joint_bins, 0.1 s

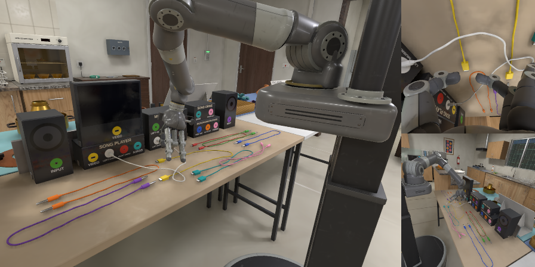R joints -45 75 -58 116 83 75 118, 560 29 61, 16 22 -96, -84 54 -1, 31, tips 0 -28 158, 30 124 158, 0 26 160, -30 124 157. Torso joints 867. Base. Camera -7 718 437, 47 -82 -32, -86 -51 4

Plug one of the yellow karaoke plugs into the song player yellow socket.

129 129 129 127 129 127 128 52 128 128 128 128 128 128 128 128 128 128 128 128 128 128 128 128
